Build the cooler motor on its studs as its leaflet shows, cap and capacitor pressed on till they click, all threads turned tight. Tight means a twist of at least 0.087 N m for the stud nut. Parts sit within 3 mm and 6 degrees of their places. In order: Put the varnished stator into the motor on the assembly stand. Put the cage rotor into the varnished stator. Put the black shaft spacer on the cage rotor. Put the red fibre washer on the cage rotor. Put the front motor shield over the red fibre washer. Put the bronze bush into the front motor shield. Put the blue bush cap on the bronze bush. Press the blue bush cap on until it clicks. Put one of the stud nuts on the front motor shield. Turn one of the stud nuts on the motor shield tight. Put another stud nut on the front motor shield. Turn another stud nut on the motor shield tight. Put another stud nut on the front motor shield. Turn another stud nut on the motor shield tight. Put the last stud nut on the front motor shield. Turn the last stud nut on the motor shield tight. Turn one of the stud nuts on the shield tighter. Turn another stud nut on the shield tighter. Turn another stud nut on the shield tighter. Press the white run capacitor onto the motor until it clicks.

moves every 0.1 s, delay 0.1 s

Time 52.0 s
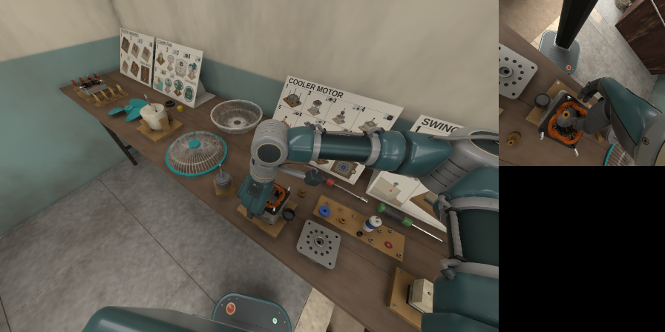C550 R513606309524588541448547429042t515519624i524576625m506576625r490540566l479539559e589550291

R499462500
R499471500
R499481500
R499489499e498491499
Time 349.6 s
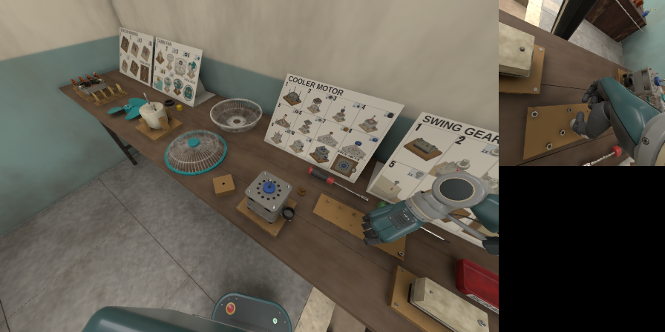C550 R593624290514597519409521464011t517528606i518565607m506543574r490540566l479539559e625555217

Ri500501501
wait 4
R501504500506499507500
R504509500512498514500
R507514498516497520500
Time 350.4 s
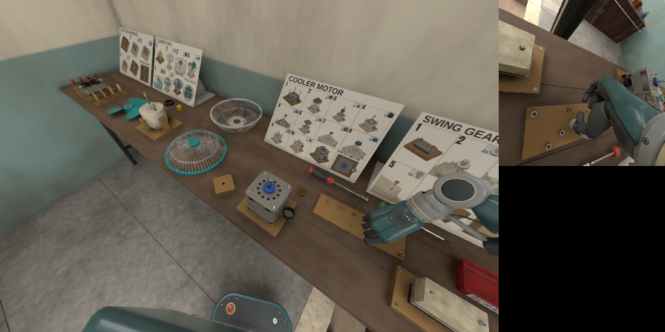C550 R593625290511597522409518464011t517529606i518566608m506543574r490540566l479539560e625555215

R507517499519497522500
R505519500515498516500
R502518501508499508500
R499512500503499503500
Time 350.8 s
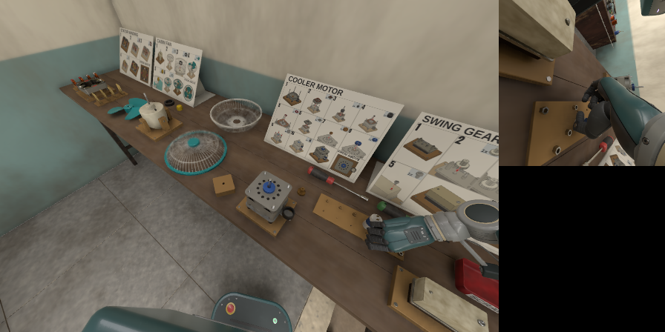C550 R595631291484588544407502463011t517528606i518566608m506543574r490540566l479539560e625554209

R499506500
hold
R499500499500500500500
hold
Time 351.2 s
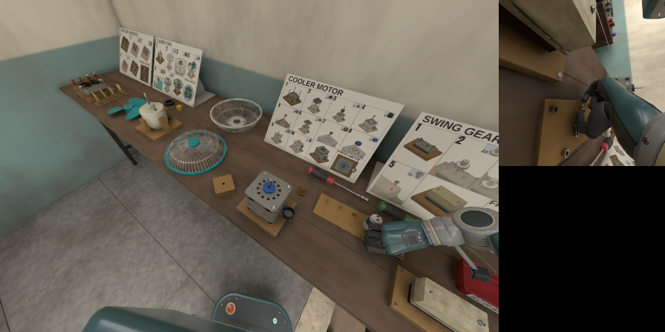C550 R595635291481587546408500462011t517528606i518565608m506543574r490540566l479539560e625555210

R499500499
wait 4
R499499498i499500500
hold
R499499498
hold
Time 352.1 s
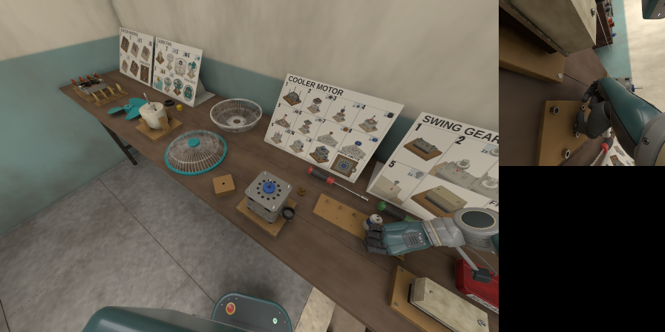C550 R595635290481587546408500462011t517528606i517565608m506543574r490540566l479539560e625555210

hold
Ri500501500
Rt500503500i500497500
Rt501505500i501495500
hold
Ri501495500
Ri500495500
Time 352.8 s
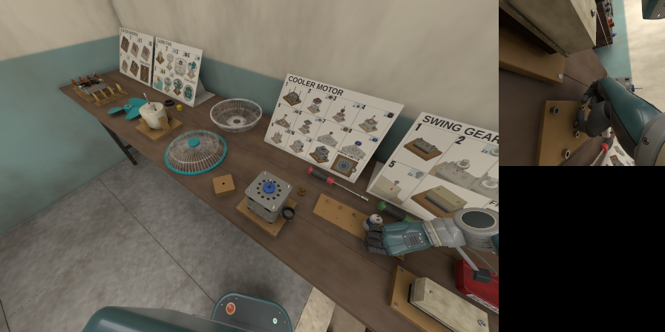C550 R595635290481587546408500462005t518532606i518562608m506543574r490540566l479539560e625554210

Rt500501500i500495500
Rt500502500i501495500
Rt500503500i501495500
Rt500499500i500499500
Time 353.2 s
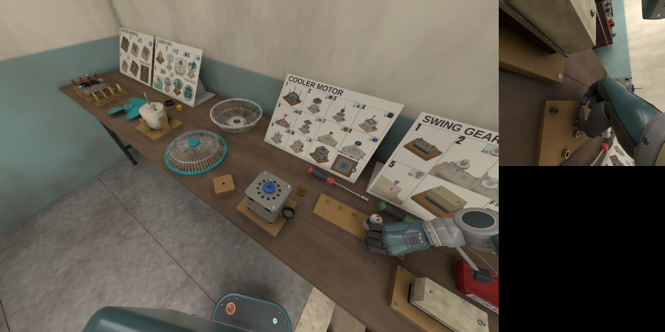C550 R595635290481587546408500462001t518534606i518557608m506543574r490540566l479539560e625554210

Rt500502498i500497498m500500499r500500499l500500499
Rt500504497i500496497m500500497r500500497l500500497
hold
Rt501506498i501495498m500500497r500500497l501500497
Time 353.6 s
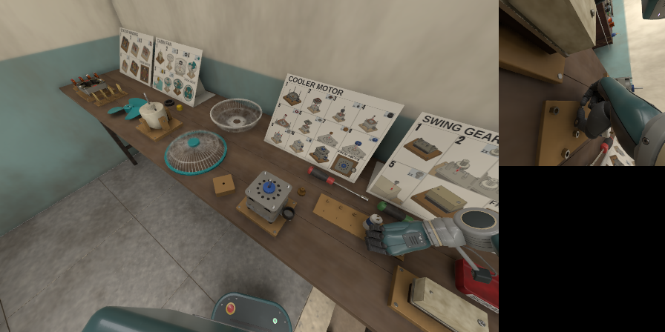C550 R595635290481587546407500462001t518534606i519556608m506543573r490540565l479539558e625554210

Rt501505498m500500497r500500497l501500497
Rt500503499i500497499m500500497r500500497
Rm500500497l500501498
R499499500r500501499
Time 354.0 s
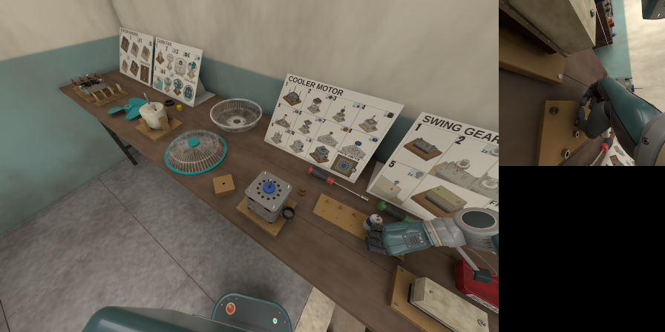C550 R595635290481587546408500462001t518534607i519556608m507543569r490540561l479539555e625554210

R499497500l500501500
R499494499
R499491499
R499484499
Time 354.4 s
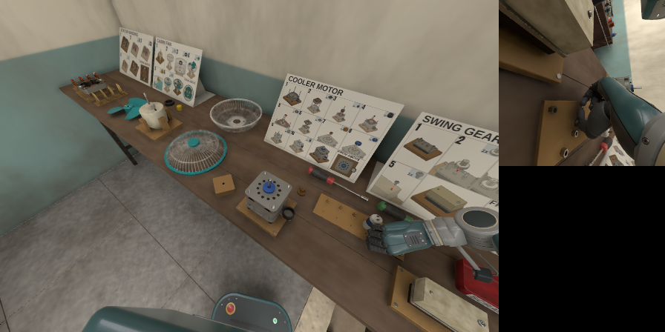C550 R595634290481587546407500462001t517534607i519556609m507543567r490541560l479540554e625554209

R498477500500499499500
R494464502499498497500
R487455506498496494500
R475456512495495490500
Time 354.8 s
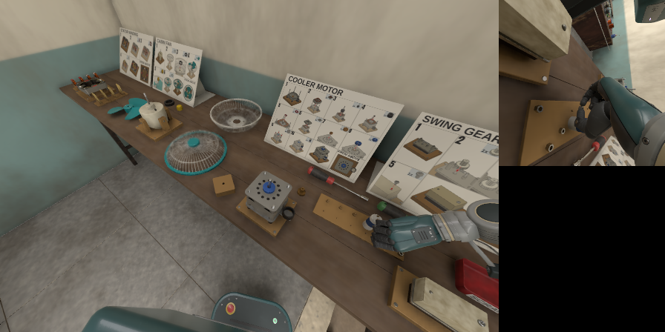C550 R594624291482587546408501461001t517534607i519556609m507543567r490541560l479540554e624552207

R464463518493495486500
R457469522492496485500e504507547
R454473523491496485500e501504559
R453477523493495488500e496502563
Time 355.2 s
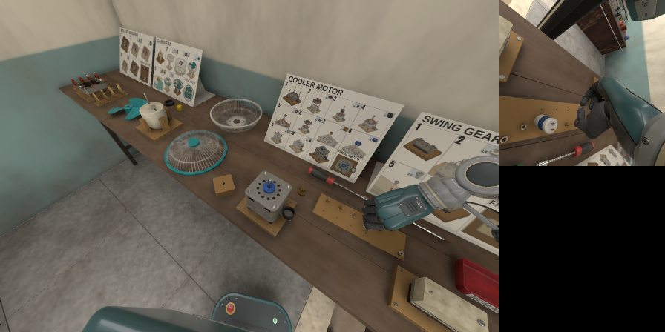C550 R581608298495593537412514454001t517534607i519555609m507543567r490541560l479540554e625555218

R453480523495494491500e491500563
R453483523497493495500
R453485523499493499500
R452488523500492502500
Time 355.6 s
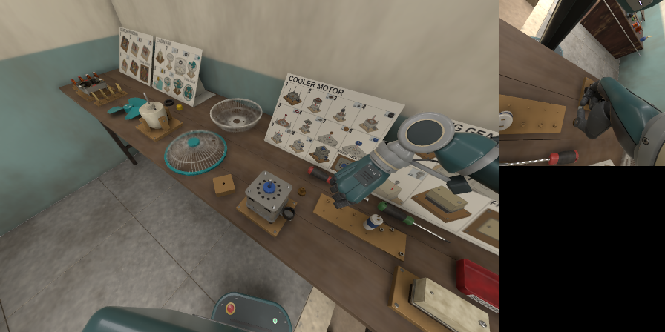C550 R562599308506596529419522445001t517534607i519555609m507543567r490541560l479540554e622554245

R452489523501492503500
R453490524502491506500
R453492524502490509500e477504536
R454494524502490513500e477505532
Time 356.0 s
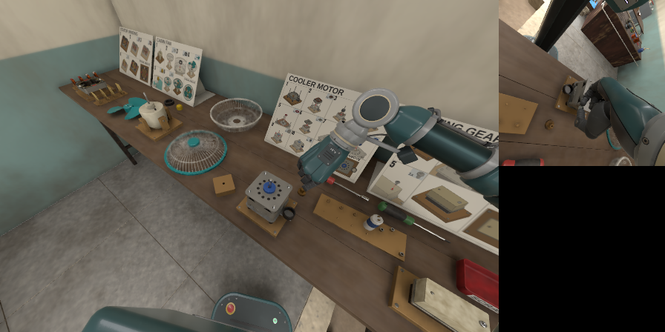C550 R542594318498595530426518436001t517534607i519555609m507543567r490541560l479540554e613555265

R454497524502490516500
R455502524503490518500
R458506522503490519500t501504498
R471516514503492513500
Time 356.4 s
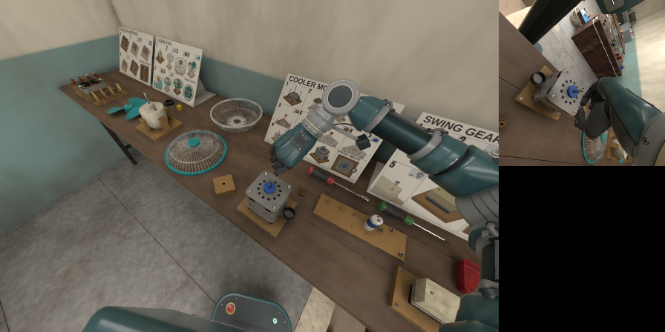C550 R522593329473592530434505425001t517534607i519555609m507543567r490541560l479540554e603560278

R486523506502495506500e492516504
R495519501t501503498
R498512499501499500500
R499506500
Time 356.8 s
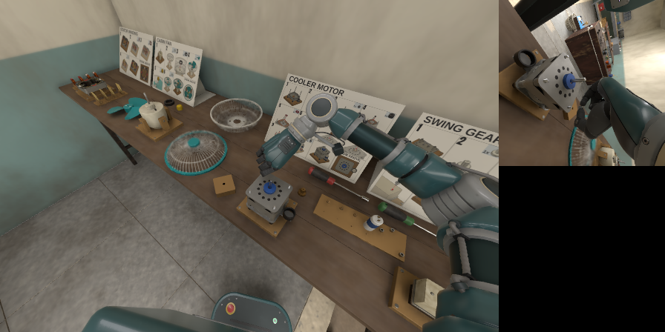C550 R514601333460587529440499420000t518534607i518556609m507543567r490541560l479540554e598567282

Rt500503499m500500501
hold
hold
hold
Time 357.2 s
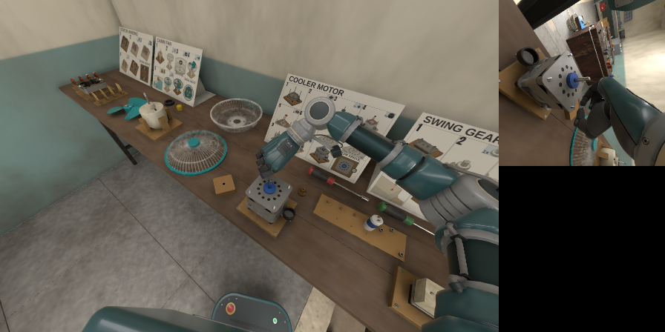C550 R514603334460587530440500420000t518534607i518556609m507543568r490541560l479540554e598568282

hold
hold
R499504498
R499508498
R499509499
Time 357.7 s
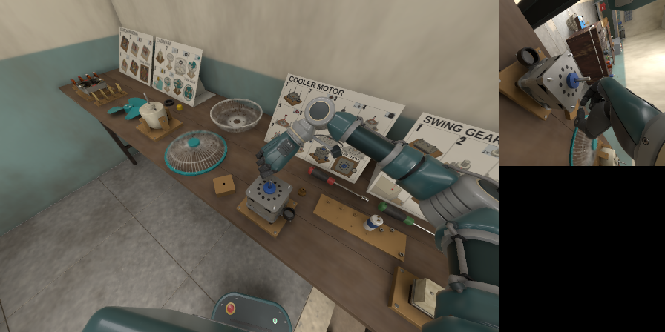C550 R514603334460587530440500420000t518534607i518556609m507543568r490541560l479540554e598568282

R499506499
R499505499
R499505499
R499505499
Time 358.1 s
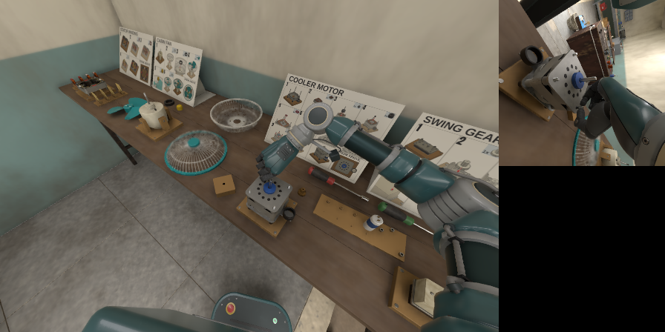C550 R514606333460587530440500420000t518534607i518556609m507543568r490541560l479540554e598570281

R499505499
hold
Ri501496498m500501499
Ri501497498
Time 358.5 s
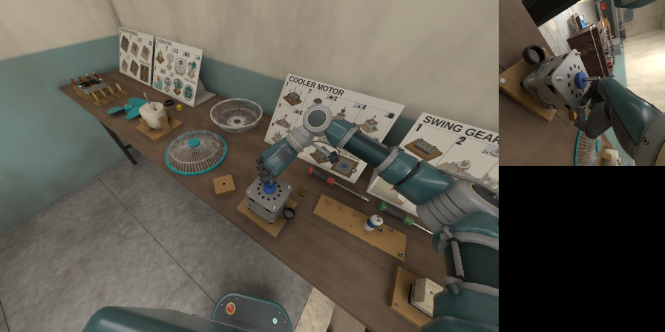C550 R514608333460587530440500420000t518534606i519556608m507543568r490541560l479540554e598571281

Rr499501499
Rt501504498i501496497m500500499l500500499
R499501499500501500500t501505498i501495497r500501498
R499500500496507500500t501509496i501491495m500500498
R499500500490514500500t501511495i502489494r500501498l500501499
R499499500485522501500m500501498l500501498e506498495
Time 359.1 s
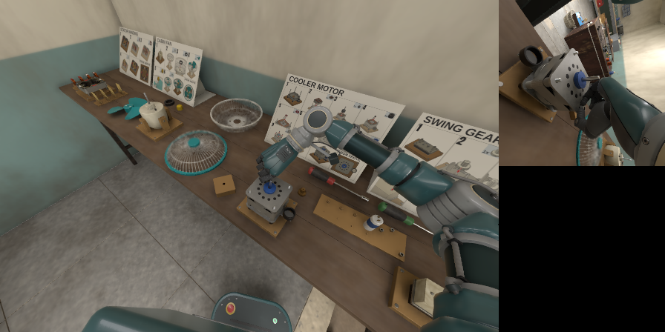C550 R514608333462588528435496424000t518535606i519555608m507544566r490542558l479540553e598571281

R499498501482529501500t502509495i502491494m500501498r499501498
R499498501478538499500t502510494i502490493
R498498501475545497500e514489488
R498498501477546496500t502509495m500500499e514476491
